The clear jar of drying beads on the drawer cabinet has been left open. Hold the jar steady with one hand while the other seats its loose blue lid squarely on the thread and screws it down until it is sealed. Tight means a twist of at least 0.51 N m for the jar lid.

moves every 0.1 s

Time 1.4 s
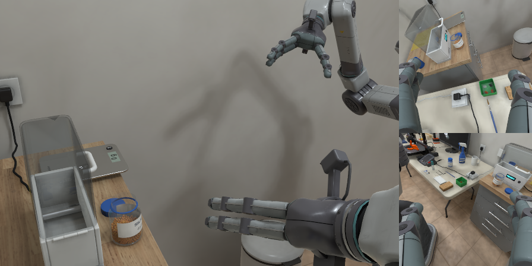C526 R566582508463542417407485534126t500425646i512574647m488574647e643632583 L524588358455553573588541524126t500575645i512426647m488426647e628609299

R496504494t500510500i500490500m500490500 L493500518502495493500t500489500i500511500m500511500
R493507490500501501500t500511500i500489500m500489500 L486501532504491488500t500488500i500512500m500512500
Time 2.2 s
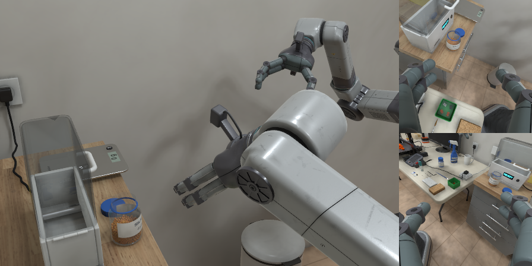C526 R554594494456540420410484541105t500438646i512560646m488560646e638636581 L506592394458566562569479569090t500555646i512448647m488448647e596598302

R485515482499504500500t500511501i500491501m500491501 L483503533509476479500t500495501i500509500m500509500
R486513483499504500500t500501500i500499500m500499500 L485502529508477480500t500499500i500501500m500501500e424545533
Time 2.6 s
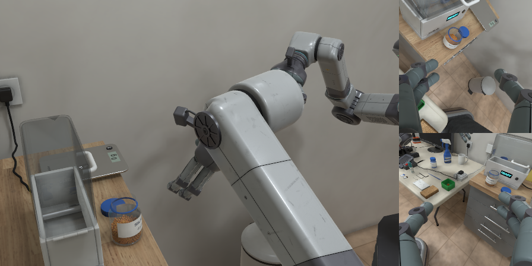C526 R546601486451539422413485548101t500440646i512558647m488558647e633639578 L498594407459572556530453583084t500553646i512451647m488451647e566613314

R483516479499507501500 L485504534509471478500
R482518479498507501500 L485506532509470478500
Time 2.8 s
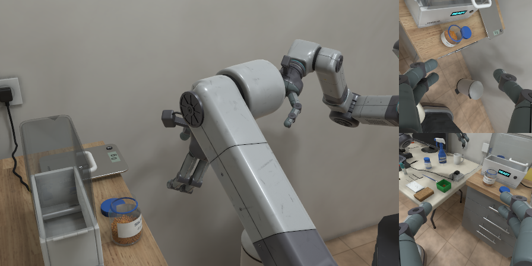C526 R542605481446538425416485552103t500439646i512559647m488559647e630641576 L494596415459576551503445583085t500552646i512450647m488450647e556615323

R481517479498507501500 L485504530509469479500
R482517479498507501500 L485505528508469480500
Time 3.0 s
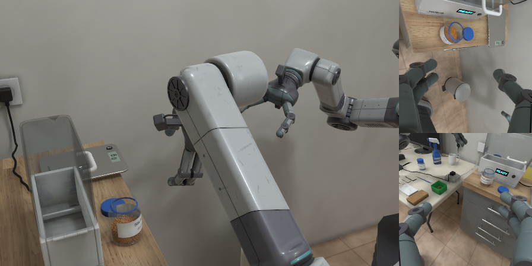C526 R537609477443537427419485556103t500439646i512559647m488559647e627644574 L491597421460579547476442577085t500552646i512450647m488450647e549614331

R481516478498508501500 L486506527508468481500
R481516478498508501500 L486506527508468481500
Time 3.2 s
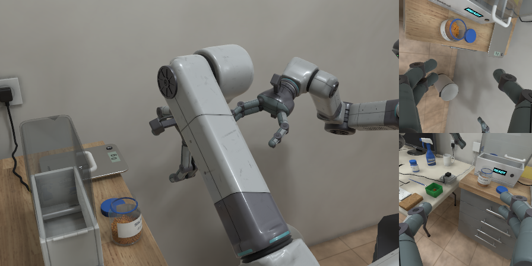C526 R533613472438536430422486561103t500439646i512559647m488559647e624647570 L487599427462582542450443565085t500552646i512450647m488450647e544613338

R480516478498508501500 L486506526508467482500
R480517479497509501500 L487506524508467483500
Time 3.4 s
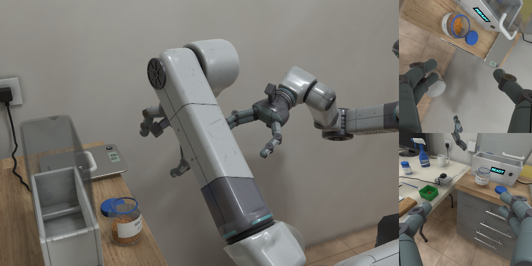C526 R528616467434534433426487566103t500439646i512559647m488559647e620650566 L484601432463585538428448547085t500552646i512450647m488450647e540612345

R480517478497509501500 L487506523507466484500
R480516478497509502500 L487507523507465485500
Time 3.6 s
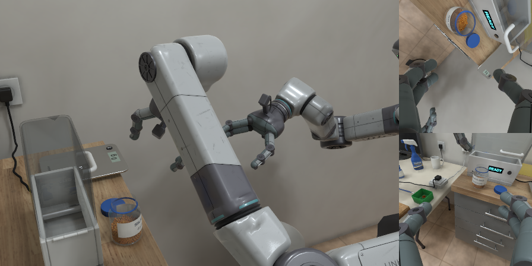C526 R523620462430533437431488571103t500439646i512559647m488559647e617655560 L481602437465588533413456524085t500552646i512450647m488450647e536611352

R480515480497510502500e488520471 L488507522507465487500
R480516480497510502500e490520469 L489508521506465487500e492491528
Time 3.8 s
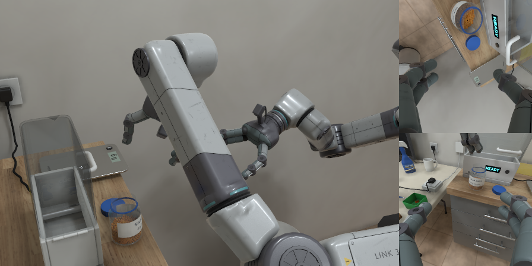C526 R518624458425530442436489576103t500439646i512559647m488559647e614659554 L478605441466590528406465498085t500552646i512450647m488450647e534610359

R479515479496510502500e491520466 L489508520506465488500e494487526
R478515479496511502500e492521463 L488508519506464489500
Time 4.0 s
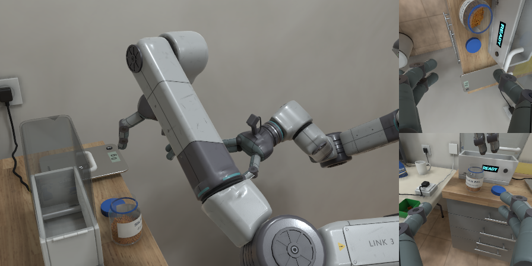C526 R513628454420528447442490581103t500439646i512559647m488559647e612664546 L475607445468592523408475471085t500552646i512450647m488450647e533607364

R478515480496511503500e494520462 L488509518506464490500
R477515480496511503500e495519460 L488510518505464490500
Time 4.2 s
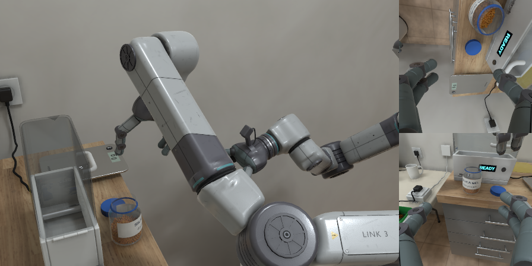C526 R507631449415525453450492586103t500439646i512559647m488559647e610668538 L472609449470594518418484446085t500552646i512450647m488450647e532606370

R477513481495511503500e496517459 L488510517504464492500
R478512482495511503500e498515460 L489510517504463493500
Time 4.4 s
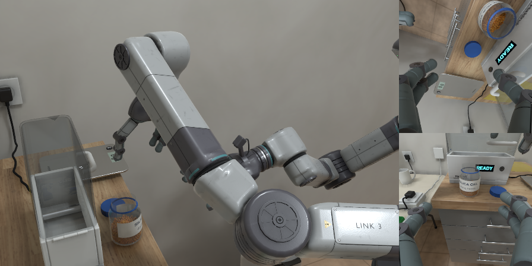C526 R502634445411522459457494590103t500439646i512559647m488559647e609672529 L469612453471595512434490425085t500552646i512450647m488450647e531604376

R479512483496511503500e499512460 L489512516504462494500
R479510486496510503500e499508463 L489513515504463495500
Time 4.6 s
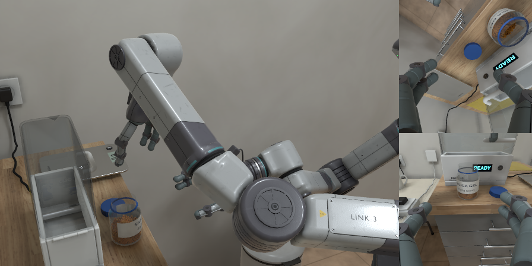C526 R497637442408519466464496593103t500439646i512559647m488559647e609674521 L466615456473596507457495410085t500552646i512450647m488450647e531603383

R481508487496509503500e499505467 L488514514503463496500
R482506489496508503500 L488515513503464497500
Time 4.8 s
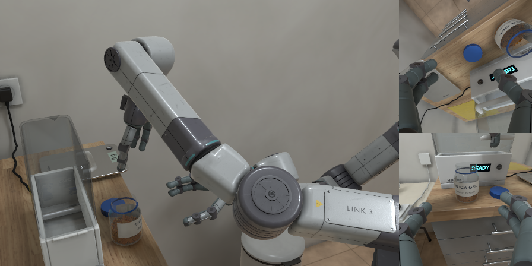C526 R492639439406516471470498596103t500439646i512559647m488559647e609676513 L463619459476597502484498401085t500552646i512450647m488450647e531602389

R484504492497506502500 L490515511502469498500
R486504494498504501500 L491516508502474498500
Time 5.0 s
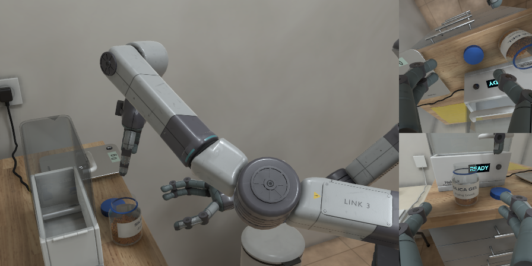C526 R488640437404515475474500597103t500439646i512559647m488559647e608676507 L461622461477597498507499400085t500552646i512450647m488450647e532601395

R489502495 L491516506501483499500
R491501497 L491516504500493501500
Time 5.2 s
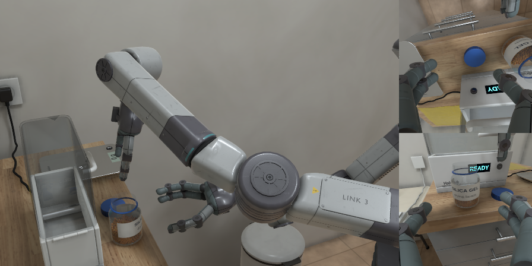C526 R486641436404514476475500597103t500439646i512559647m488559647e608675505 L458626462478598496517500401085t500552646i512450647m488450647e532601399

R494499499 L495511503
L500504501
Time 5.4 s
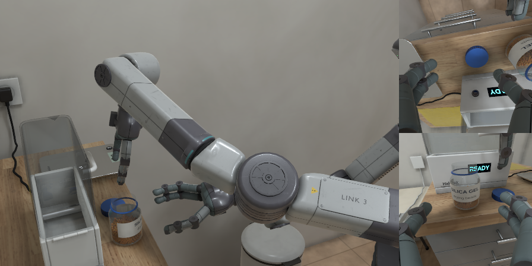C526 R484641436404514476475500597103t500439646i512559647m488559647e607675504 L457629462478597496517500402085t500552646i512450647m488450647e533602400

hold
hold
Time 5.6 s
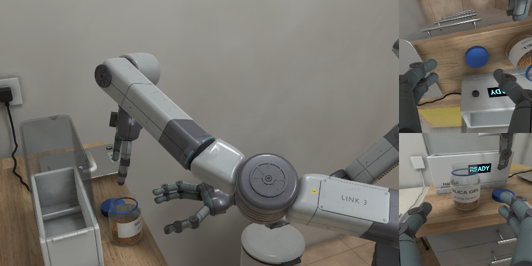C526 R485641436404514475475500597103t500439646i512559647m488559647e607675504 L457629462477597496517500402085t500552646i512450647m488450647e533602400

hold
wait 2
R502497501 L503497501
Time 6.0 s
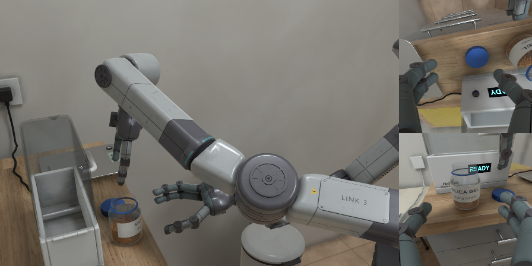C526 R485641436404514475475500597103t500439646i512559647m488559647e607675504 L457629462478597496517500401085t500552646i512450647m488450647e533602400

hold
L503497501
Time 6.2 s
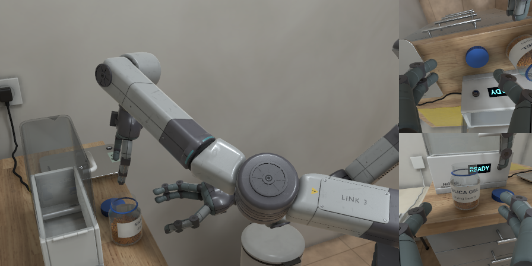C526 R485641436404514475475500597103t500439646i512559647m488559647e607675504 L458628463477597496517500401085t500552646i512450647m488450647e533602400

R502498500
hold
R499498500t500503500i500498500m500498500 L502498500
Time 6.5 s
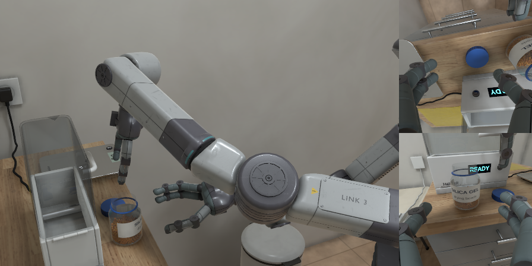C526 R485641436404514475475500597103t500439646i512559647m488559647e607675504 L458628463477597496517500401085t500552646i512450647m488450647e533602400

R488499497500500501500t500506500i500495500m500495500e491492496
R475500494t500505500e485486490
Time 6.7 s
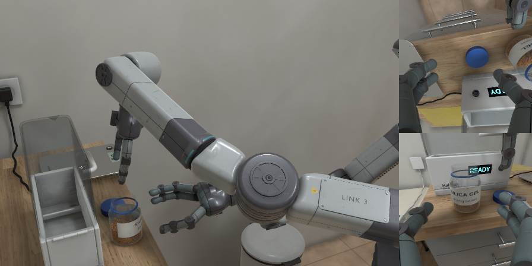C526 R481641435404514476475500597097t500443646i512557647m488557647e605674503 L458628463477597496517500401085t500552646i512450647m488450647e533602400

R467502492i500495500m500495500e482482484
R465503491t500502500i500495500m500495500e482479481
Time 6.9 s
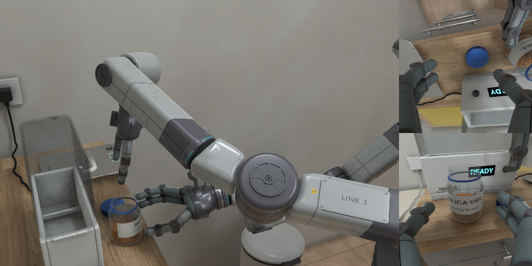C526 R473642433404514476475500597093t500444646i512554647m488554647e602670500 L458628462478597496517500401085t500552646i512450647m488450647e532602400

R470502492i500495500m500495500e484480483
R479500494t500502500e487483487
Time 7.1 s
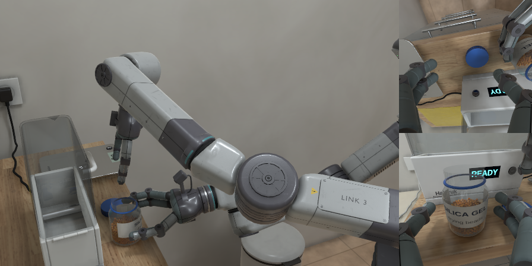C526 R466643431404514476475500597089t500445646i512551647m488551647e598666496 L458628462477597496517500401085t500552646i512450647m488450647e533602400

R490499498t500503500
Rt500499500
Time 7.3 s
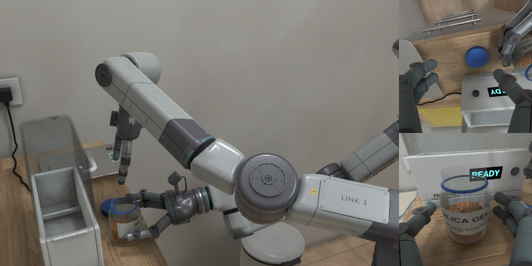C526 R464643431404513476475500597087t500447646i512550647m488550647e597664494 L458628462477597496517500401085t500552646i512450647m488450647e533602400

Rt500504500i500496500m500496500
R502498501t500502500i500499500m500499500
Rt500504500i500498500m500498500 Lt500496500i500502500m500502500
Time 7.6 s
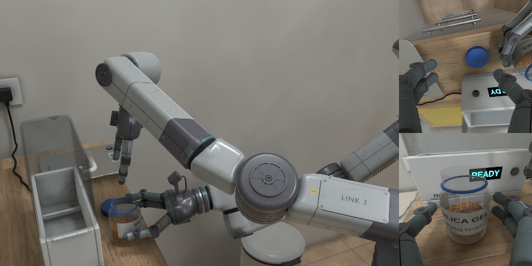C526 R464643431404513476475500597083t500448646i512548647m488548647e597664495 L458628463477597496517500401085t500552646i512450647m488450647e533602400

Rt500501500i500498500m500498500 Lt500494500i500504500m500504500
Rt500504500i500495500m500495500
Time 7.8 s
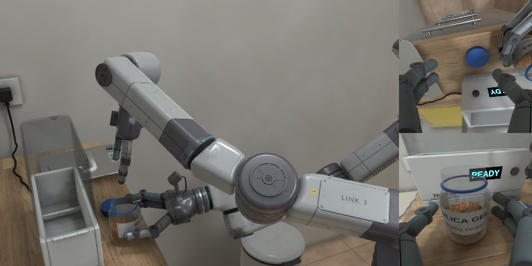C526 R464643431404513475475500597082t500449646i512548647m488548647e597664495 L458628463477597496517500401081t500549646i512451647m488451647e533602400

Rt500504500 Li500504500m500504500
Rt500505500i500495500m500495500 Lt500501500i500501500m500501500
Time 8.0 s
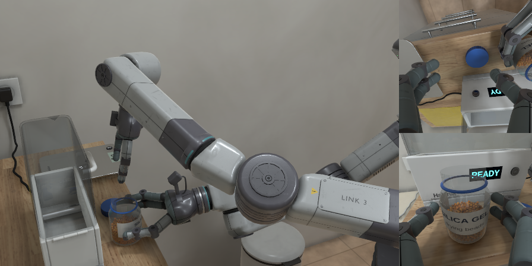C526 R464643431404513475475500597076t500451646i512545647m488545647e597664495 L458628462477597496517500401076t500546646i512453647m488453647e533602400

Ri500495500m500495500 Lt500493500i500507500m500507500
Rt500503500i500495500m500495500 Lt500499500i500502500m500502500
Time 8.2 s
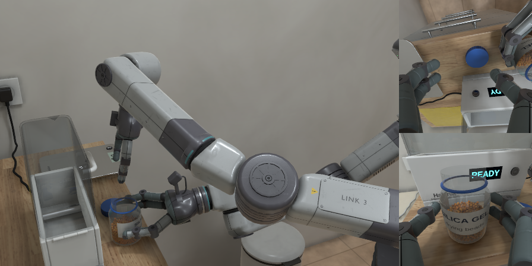C526 R464643431404513475475500597072t500454646i512542647m488542647e597664495 L458628462477597496517500401074t500546646i512455647m488455647e533602400

Rt500503500i500495500m500495500 Lt500495500i500505500m500505500
Rt500504500i500495500m500495500 Lt500503500i500498500m500498500
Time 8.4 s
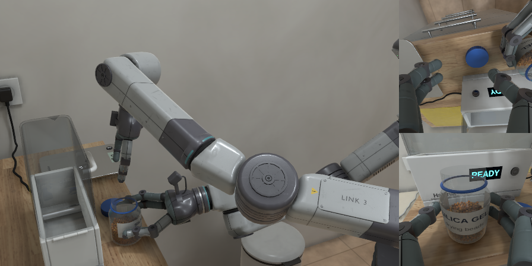C526 R464643431404513476475500597068t500455646i512540647m488540647e597664495 L458628462477597496517500401069t500543646i512457647m488457647e533602400

Rt500505500i500495500m500495500
Rt500500499i500495500m500499500
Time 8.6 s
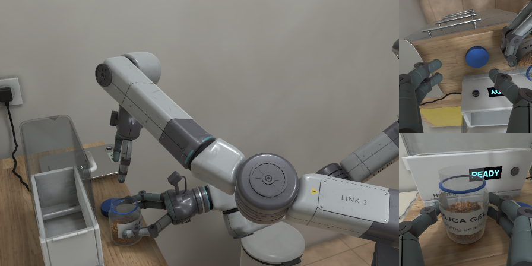C526 R464643431404513476475500597064t500457646i512537647m488538647e597664495 L458628462477597496517500401072t500545646i512456647m488456647e533602400

Rt500507499m500495499 Lt500501500
Rt500517498i500489498m500488498
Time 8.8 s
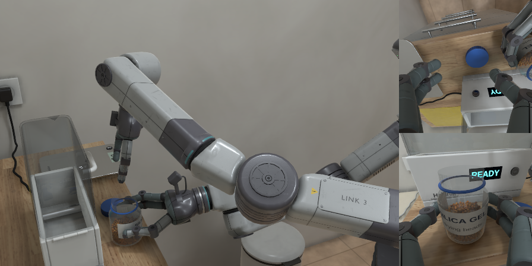C526 R464643431404513476475500597063t500457645i512537647m488537646e597664495 L458628462477597496517500401073t500546646i512456647m488456647e533602400

Rt500527495i500482496m500481496
R503498501t500527495i500481496m500481496
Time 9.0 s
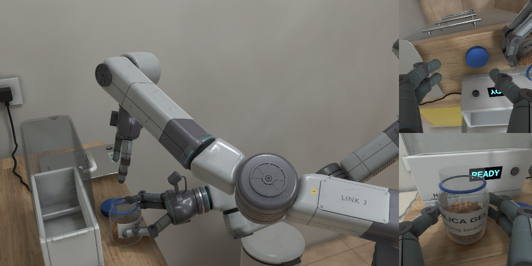C526 R464643431404513476475500597061t500459645i512536646m488537646e597664495 L458628462477597496517500401073t500546646i512455647m488455647e533602400

R509496502t500528494i500479496m500479496
R515495503t500527494 L502500499
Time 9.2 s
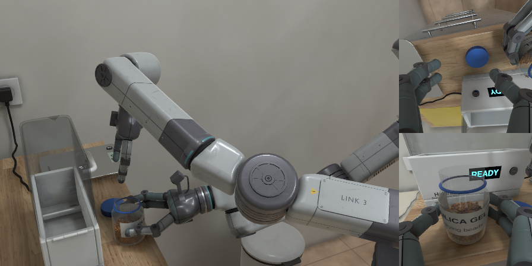C526 R467643431404514476475500597061t500459645i512536646m488537646e598665495 L458628462478597496517500401073t500546646i512455647m488455647e533602400

R516497502 L500507495
R512500502500501500500 L497516491
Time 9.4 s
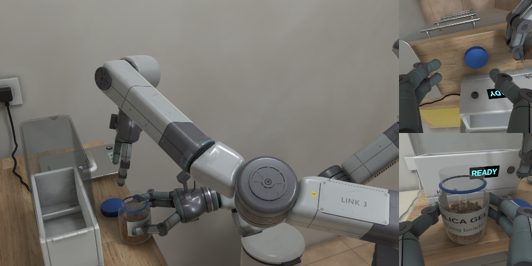C526 R470643432404514476475500597061t500459645i512536647m488537646e599667496 L457631461477597496517500401073t500546646i512455647m488455647e532603399

R507500501 L494524486
L493529485501500499500
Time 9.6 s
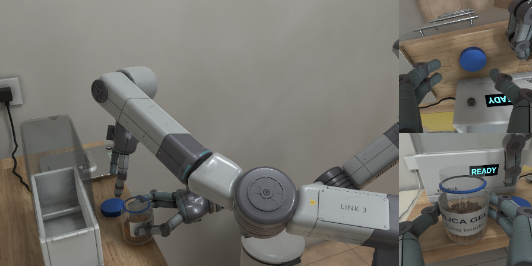C526 R471643432404514476476500597061t500459645i512536647m488537646e600668496 L455637458478597496517500401073t500546646i512455647m488455647e532607396

L494529487
L496525492500500500500
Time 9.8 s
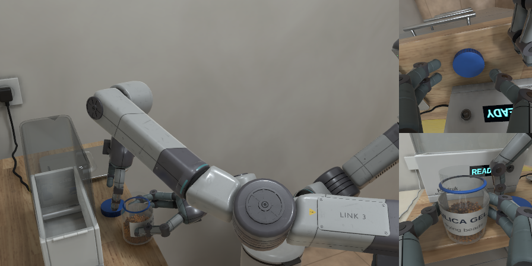C526 R471643432404514476476500597061t500459645i512536647m488537646e600668496 L453644455478598497517501401073t500546646i512455647m488455647e531611393

L497520496
L498515498
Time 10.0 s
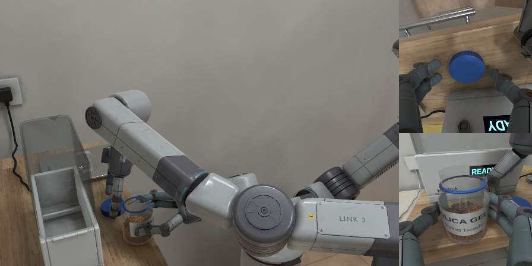C526 R471643432404514476476500597061t500459645i512536647m488537646e600668497 L452648455478598497517500401073t500546646i512455647m488455647e531613392

L499508499
hold
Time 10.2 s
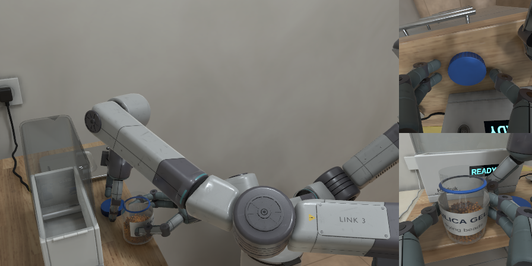C526 R471643432404514476476500597061t500459645i512536647m488537646e600668497 L452649455478598497517501401073t500546646i512455647m488455647e531614392

hold
hold
Lt500495500i500506500m500505500
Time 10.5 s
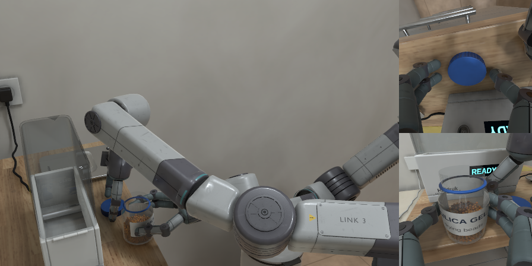C526 R471643432404514476476500597061t500459645i512536647m488537646e600668496 L452649455478598497517501401073t500546646i512456647m488455647e531614392

Lt500489500i500511500m500511500
Lt500489500i500512500m500512500
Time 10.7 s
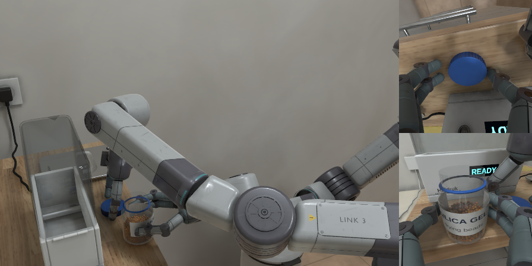C526 R471643432404514476476500597061t500459645i512536647m488537646e600668496 L452649455478598498517501401062t500539646i512458646m488462647e531614392

Lt500494499i500507500m500504499
Lt500485497i500515499m500511498
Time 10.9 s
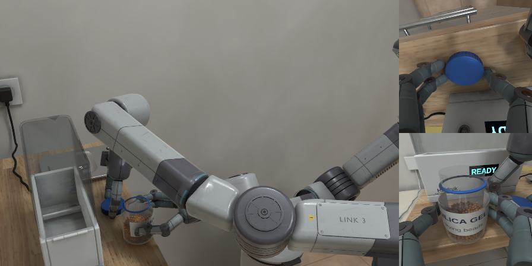C526 R471643432404514476476500597061t500459645i512536647m488537646e600668496 L452649455478598498517501401055t500535645i512461646m488465647e531614392

Lt500483496i500517498m500513498
L503493499m500513498
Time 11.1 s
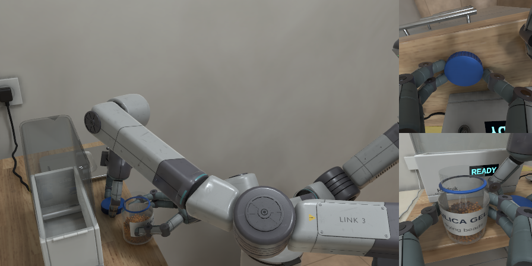C526 R471643432404514476476500597061t500459645i512536646m488537646e600668496 L452649455478598497517501401050t500532645i512464646m488466646e531614392

L504480499t500487497m500513498
L505462501t500489498i500511499m500510499
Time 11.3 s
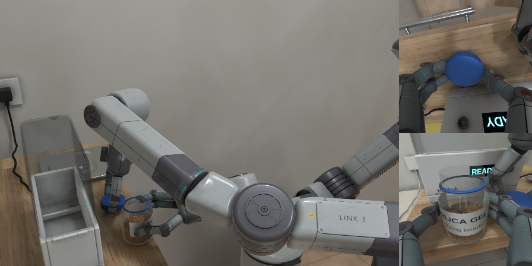C526 R470643432404514476476500597061t500459645i512536646m488537646e600668496 L452644454478598497517501402050t500533645i512465646m488467646e531612392

L507448502t500492499i500509499m500508499
L510442498t500493499i500507499m500506499
